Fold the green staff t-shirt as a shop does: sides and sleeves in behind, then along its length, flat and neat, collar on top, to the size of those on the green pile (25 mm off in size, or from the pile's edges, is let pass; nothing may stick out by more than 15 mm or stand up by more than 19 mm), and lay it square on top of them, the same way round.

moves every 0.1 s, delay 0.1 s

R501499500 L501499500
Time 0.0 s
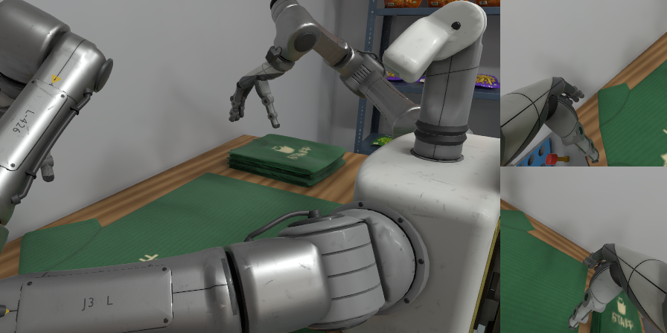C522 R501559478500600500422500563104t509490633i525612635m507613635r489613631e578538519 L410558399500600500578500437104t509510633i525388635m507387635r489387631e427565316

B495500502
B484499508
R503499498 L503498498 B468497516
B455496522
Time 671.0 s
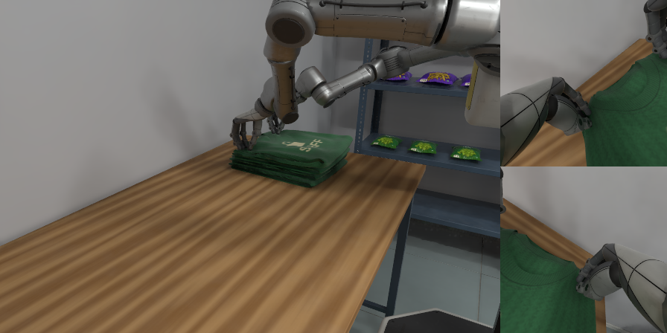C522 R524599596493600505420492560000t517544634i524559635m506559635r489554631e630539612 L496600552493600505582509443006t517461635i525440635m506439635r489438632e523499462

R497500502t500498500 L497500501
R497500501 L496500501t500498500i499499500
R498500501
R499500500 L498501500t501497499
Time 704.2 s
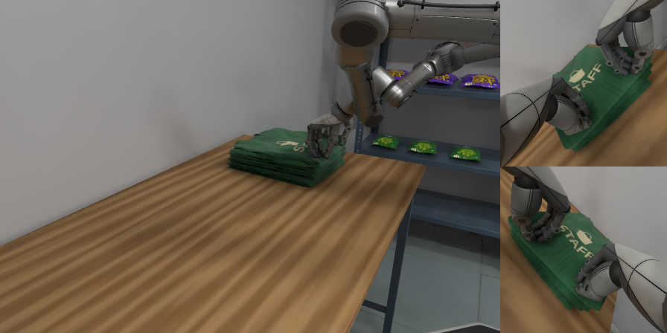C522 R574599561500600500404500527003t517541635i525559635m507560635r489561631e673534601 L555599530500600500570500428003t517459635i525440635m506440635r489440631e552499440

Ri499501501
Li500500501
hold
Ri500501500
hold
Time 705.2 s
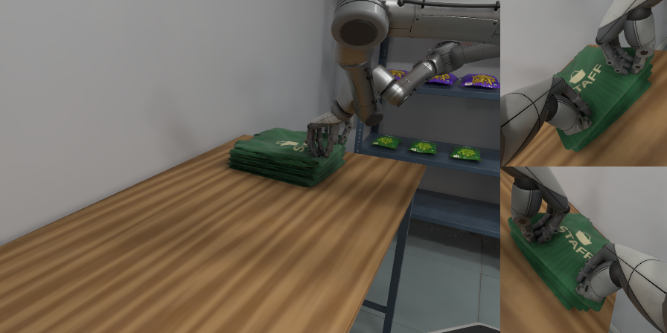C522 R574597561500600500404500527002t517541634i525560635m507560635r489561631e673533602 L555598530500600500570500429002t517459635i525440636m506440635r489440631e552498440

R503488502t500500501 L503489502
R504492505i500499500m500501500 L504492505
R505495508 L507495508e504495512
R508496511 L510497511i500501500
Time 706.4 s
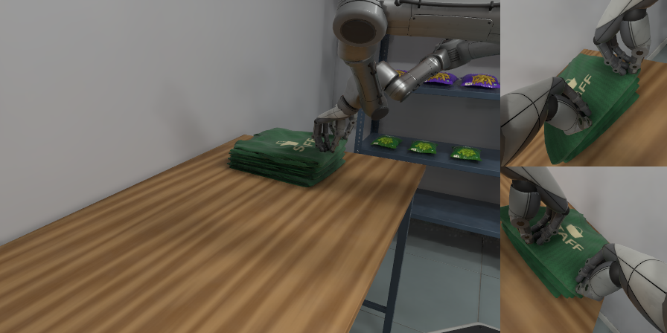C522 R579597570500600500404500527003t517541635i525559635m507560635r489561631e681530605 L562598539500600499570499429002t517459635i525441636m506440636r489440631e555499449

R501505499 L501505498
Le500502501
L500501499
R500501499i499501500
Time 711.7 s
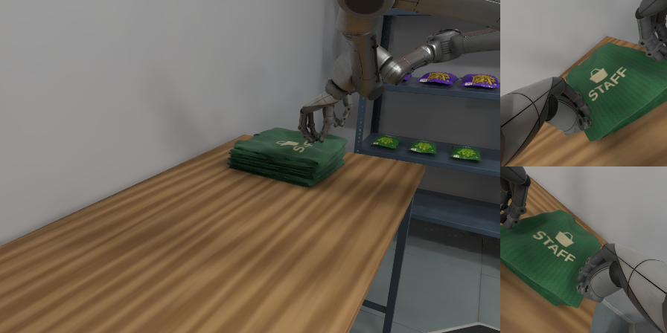C522 R575584566507600496411508545002t517543633i525561635m507561635r489562631e672524603 L550584524506600496582492443004t517459634i525439636m507438635r489439631e553485436

R505498494t499498500i500501500m500501500 L506498496
Rt499502500i499500500m500499500
R501499498t500508497i499496498m500498499
Rt501513495i499493497m500496498 L501499499
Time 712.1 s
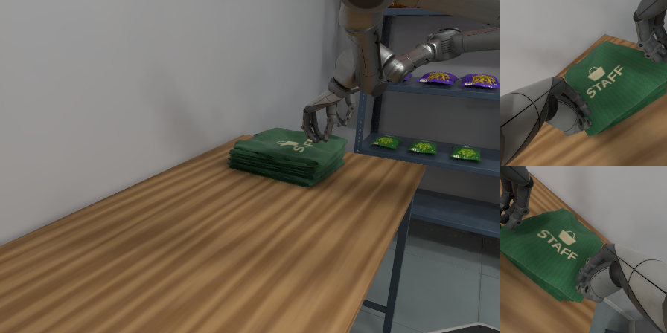C522 R577583565509599496411510545000t518545632i524559634m506559634r489562631e671523603 L552583523509599494582490443004t517460634i525439635m507439635r488439631e554482436

Rt500511496
Rt500509497i499495498m500499500
R500499500t500508497
R499499502t500508497i499494498 L500499501
R498499504500499501500t498491503i501502502m500504502 L499500504500501501500t500501500m500499500r500499500
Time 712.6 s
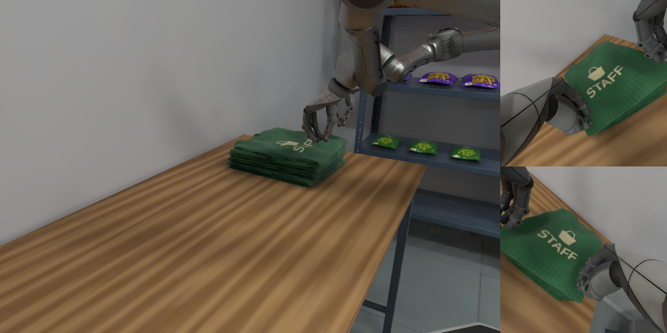C522 R577583565509599496411510545000t518549631i524559634m506557634r489562631e671523603 L552583523509599494582490443004t517460634i525439635m507439635r488439631e554482436

R496500508501498502500 L498501508501502502500
R495501511501498502500t498491502i501503501m500504501r500501500 L497502511502502502500t500501500i500499500m500499500r500498500
R493502512501498502500 L497503513502502502500t500501500r500499500
R491502513501498502500m500502500r500502500e500499500 L496503514501502502500t500502500i500498500m500499500r500499500
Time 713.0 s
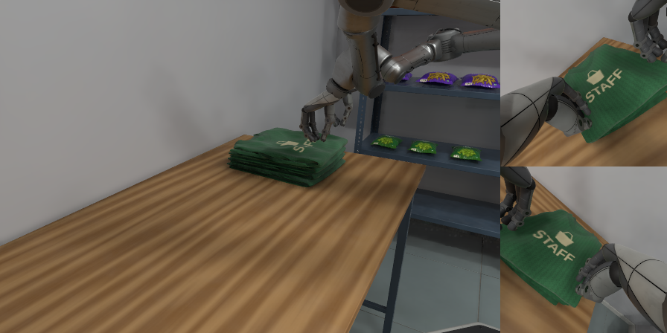C522 R575584569507600496410508543006t517540634i525562636m506561635r489562631e672523604 L551584527506600495581492441006t517461634i525439635m507438635r488437631e554484438

R491503513501498502500i500501500 L495503514501503502500t500501500r500499500
R491503514501498503500t500499500i500501500m500502500 L494504514502503502500t500501500m500498500
R490504512501498503500m500501500r500501500 L494505514502502502500t500501500i500499500r500499500
R489504511501498502500t500498500i500502500m500501500r500501500 L494504514502502502500t500502500i500499500r500498500
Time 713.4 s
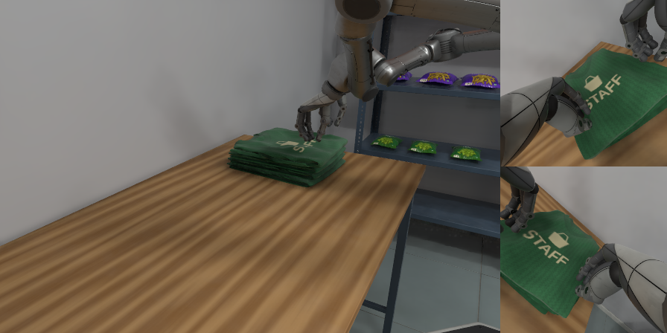C522 R570586575504600498409505540009t517538634i525563636m507564635r489564632e672523604 L548586533504600497578495438009t516462634i525437635m507437635r488436631e554487442

R488505511501498502500r500501500 L493505514i500499500m500499500
R487506511501498502500t500498500m500501500r500502500 L491505514502502501500i500498500m500499500e503509513
R486507510501498502500i500501500m500501500r500501500 L491506515502502502500t500501500m500499500
R487507510501498502500m500501500r500501500 L491506514m500499500r500499500
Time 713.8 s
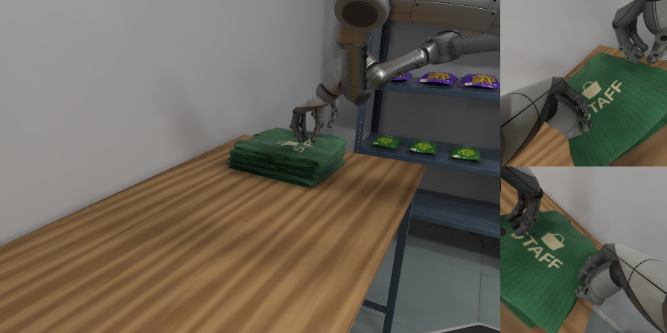C522 R565588580502600499407503537012t516536634i525565635m507564635r489566632e671525603 L544589540502600498577497436012t516464634i525435635m507435635r488435631e555490447

R489508508501499502500m500501500 L493508512502501501500
R491509506501499502500 L494508509502501501500
R495511503 L496511505
R498512501 L499512502
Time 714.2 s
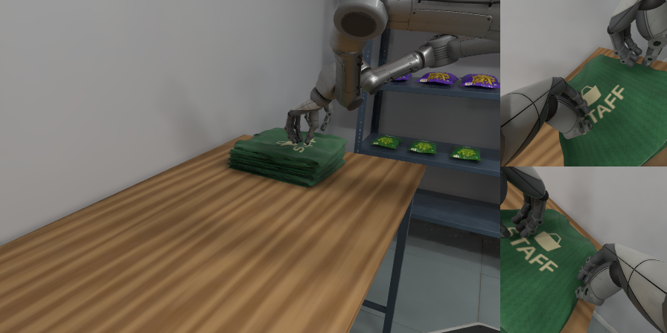C522 R560592583500600500406500535013t516536634i525565635m507566635r489566632e669528601 L541592545500600500576500435013t516464634i525435635m507435635r488434631e556495450

R500514499e495508496 L499513500
R500513499e495507496 L500513499
R500510499e497506497 L500511499
R501507499 L501507499
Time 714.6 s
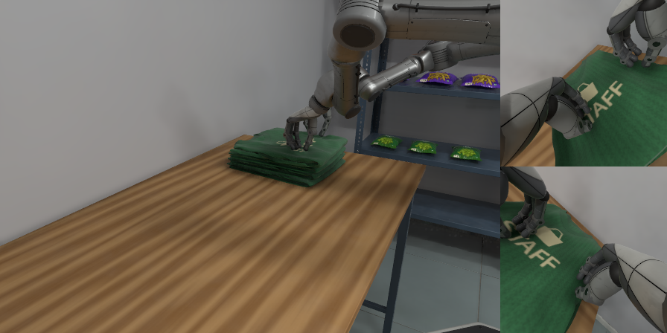C522 R560598584500600500406500535013t516536634i525565635m507566635r489566632e668531600 L541598546500600500576500435013t516464634i525435635m507435635r488434631e556500452

R501503499 L501504498
hold
R500500499t500499501
hold
Lt500501500
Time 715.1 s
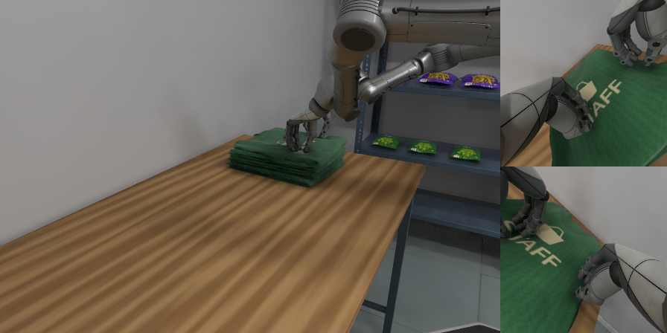C522 R560600584500600500406500535014t516536634i525565635m507565635r489566632e668532600 L541600546500600500576500435013t516464634i525434635m507435635r488434631e556502452

Ri500501500 Lm500499501
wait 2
Ri499501500
Rt500499500
Lt500501501
Li501500500
Ri501501501
hold
Rt500499500
Lm500499500
R500499499 Li499499500
R500496499 L500497499t500501500
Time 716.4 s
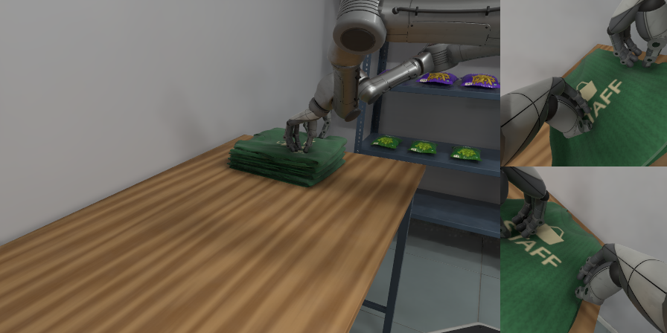C522 R560600584500600500406500535014t516536634i525566636m507565635r489566632e668532600 L541600546500600500576500435013t516464635i526435635m507435635r488434631e556502452

R500492499i500501500 L500493499
R499488499500500501500 L499488499501500501500
R497485499 L497485500e501491501
R495486499501500501500i500499500 L495486501501500501500i500501500e502490503
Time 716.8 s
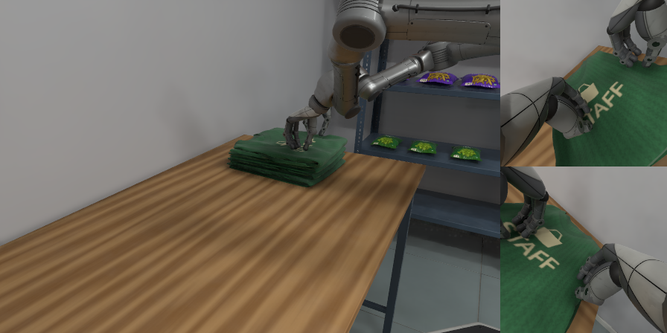C522 R559596584499600500406499535015t516535634i525566636m507565635r489566632e668531600 L540596546499600501576501435015t516465635i525434635m507434635r488434631e556501451

R493489500501500502500t500501500 L492489502t500499500e502494504
R490492502 L489493504501500501500m500501500
R487493504 L486494506501501501500
R484494505501499501500 L483495508501501501500
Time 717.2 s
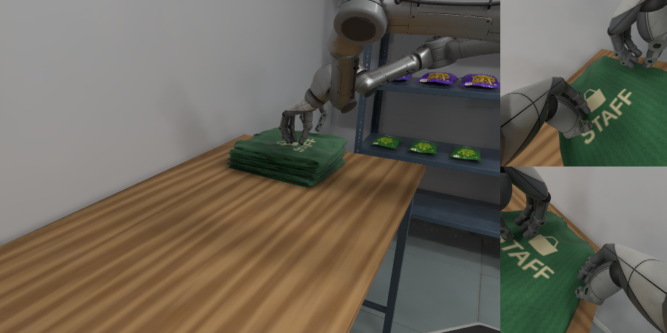C522 R555592585498600501407497535014t516536634i525565636m507565635r489566632e666529600 L536593548498600502576503435014t516464635i525435635m507434635r488434631e556497452

R482494505 L481495508
R482495506 L481496509501500501500
R482495506500500502500 L481496509501501502500
R482497505 L481497509e505507511
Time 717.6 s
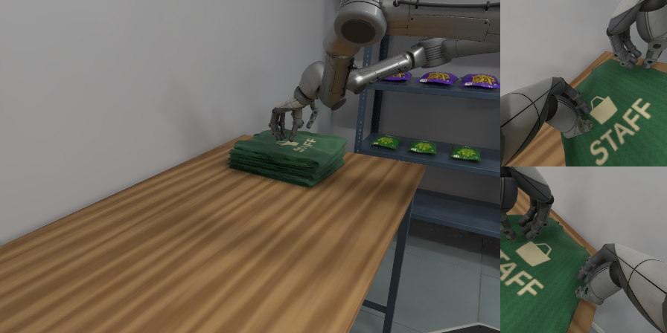C522 R547591588497600501406497534013t516536634i525565636m507566635r489566632e661528597 L528591552497600503575504434013t516464635i525435635m507435635r488434631e557498454

R483498506501499502500 L482498508e506506512
R482499506 L481499508501500501500e506509513
R482499507 L481500509502500502500e507510514
R481499506501499502500 L481500510502501502500e507514515
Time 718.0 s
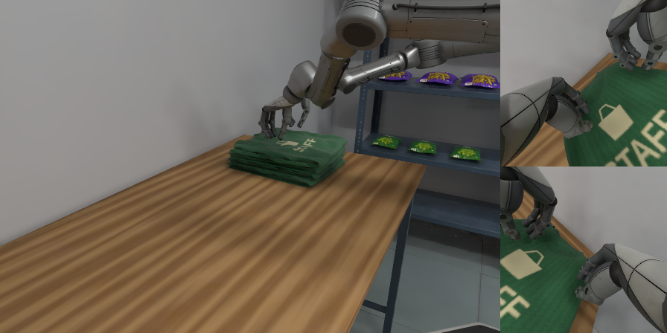C522 R539590591495600501406495533013t516536634i525565636m507566635r489566632e655528594 L520591556496600504574505433013t516464635i525435635m507435635r488434631e559500458

R482501506 L481500510e508516515
R482500507501500502500 L481501509501500502500e509516518
R483502506501500502500 L483502509
R486501506 L485501507501500501500
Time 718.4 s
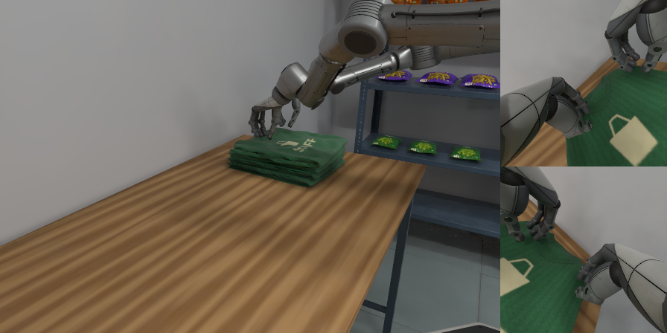C522 R531591594493600502406493533013t516536634i525565636m507566635r489566632e648528589 L511592561495600505574507433013t516464635i525435635m507435635r488434631e562504464

R489503504501500501500 L488503505501501501500
R493505502 L492505503
R496508501 L495508501
R498512500 L498511500
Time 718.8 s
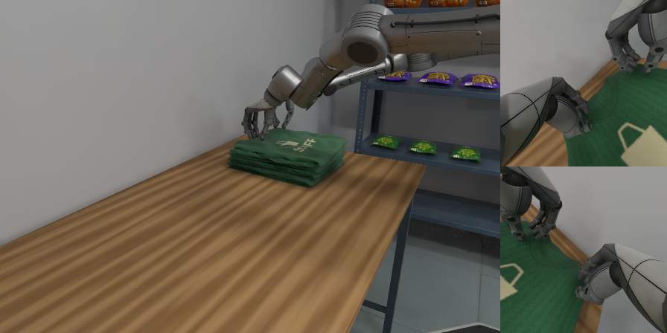C522 R527593597492600503406492532013t516536634i525565636m507566635r489566632e643529585 L506594564494600506573508432013t516464635i525435635m507435635r488434631e565510469

R499514500 L500514499
R501513499 L501512499
R501509499 L502508498
L502504497m500499500
